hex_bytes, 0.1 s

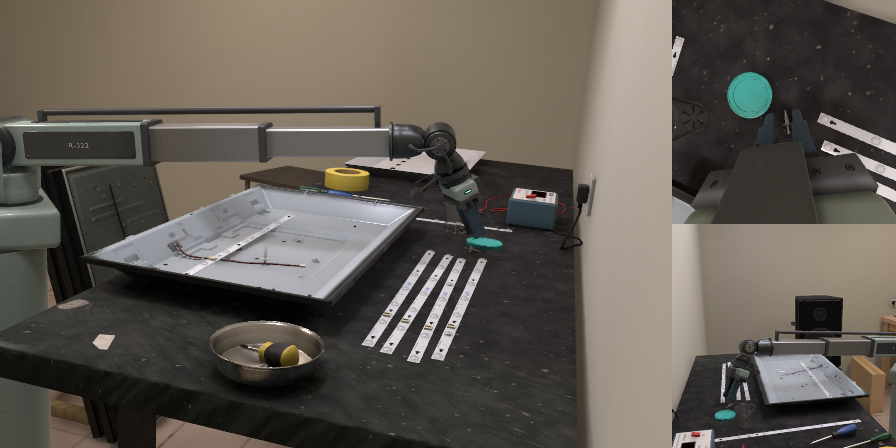R 335 380 1555, 47 87 12, 25 0 -97, 24. Camera 433, 2 24 97, 100 -7 0

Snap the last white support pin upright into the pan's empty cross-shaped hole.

7E880482B800800800BEC
